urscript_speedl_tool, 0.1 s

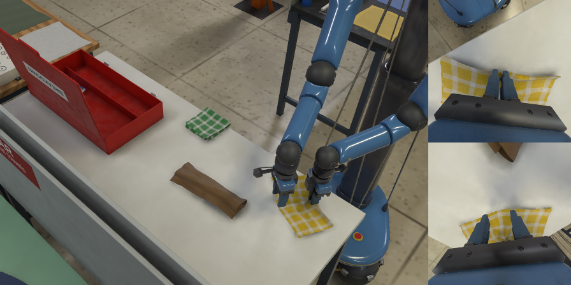R 256 1243 937, 0 100 0, -22 0 98, 46. L 388 1291 967, 0 100 1, 22 1 -98, 11. Base. Camera 1305, 2 72 69, 100 -3 0

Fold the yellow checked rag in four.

speedl(in_tool([-0.002, 0.003, 0.001, 0.00, 0.00, 0.00]), a=5) # right
rq_move(131) # right
speedl(in_tool([0.001, 0.000, 0.009, 0.00, 0.00, 0.00]), a=5) # left
rq_move(239) # left
set_base([0.000, 0.000, 0.00])
